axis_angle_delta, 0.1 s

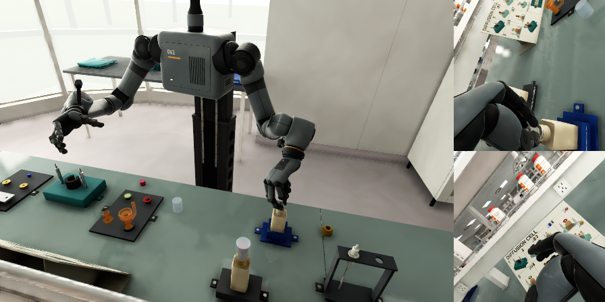R 581 -88 305, 19 97 -13, 98 -20 -6, 96, tips 17 -13 122, 29 106 124, 6 107 125, -18 107 121. L 426 494 138, 19 32 -93, -86 52 0, 6, tips 18 -35 123, 24 -56 124, 6 -58 124, -14 -43 56. Camera 1027 576 669, -78 -34 -52, -41 91 3

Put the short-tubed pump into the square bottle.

right position: 0.0 0.0 0.0
left position: 0.0 0.0 0.0; rotation: -0.39 0.92 -0.04 0.1; gripper: 0.3; thumb: 0.0 -0.1 0.0; ring: 0.0 0.0 0.0
